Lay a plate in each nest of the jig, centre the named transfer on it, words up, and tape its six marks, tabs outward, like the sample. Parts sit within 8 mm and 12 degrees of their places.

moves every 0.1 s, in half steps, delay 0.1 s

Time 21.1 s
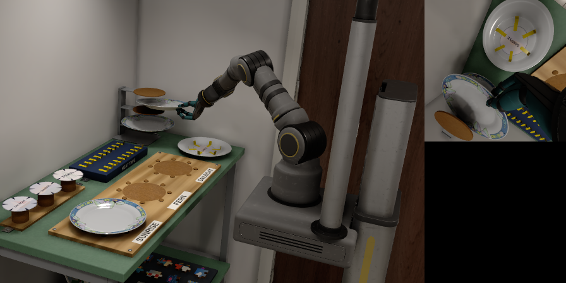C520 R485644736416508554506600496000t513534605i518545605m501544605e539580641

R560516380500474500500
R530524368500464500500
R502528360500456500500
R482532355500450500500
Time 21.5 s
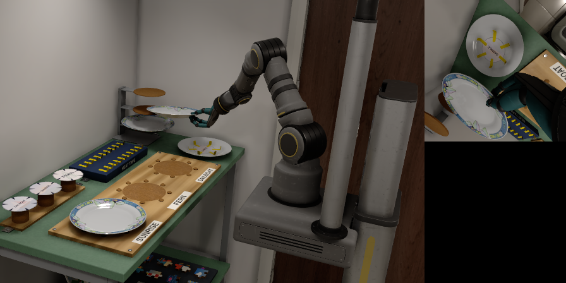C520 R496646719411508545507600496000t514534605i518545605m501544605e546569634

R473534354500448500500t502531483
R467536353500446500500
R467536355500446500500
R465536354500444500500
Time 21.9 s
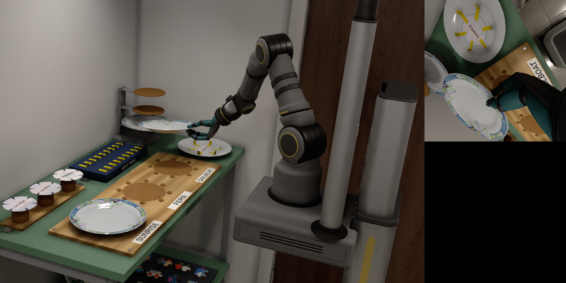C520 R493651697403509522509600498000t513534605i518545605m501544605e548566630

R466536356500444500500
R466536356500446500500
R466536356500446500500
R467534362500450500500t501531482
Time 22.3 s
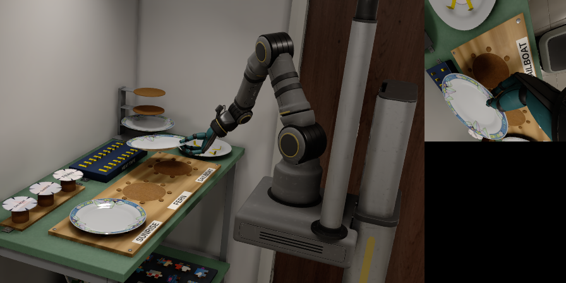C520 R488657674401510494510599501000t513534605i518545605m501544605e548565627

R470532371500454500500
R473528389500460500500
R479522408498466501500
R484516434498474501500
